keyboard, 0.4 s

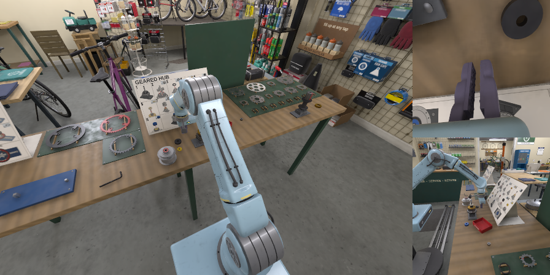R -125 606 656, 0 100 0, -91 -1 -41, 8. Camera 641, 0 71 71, 100 0 0

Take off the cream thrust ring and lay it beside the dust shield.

> d27 r86 s14 z28
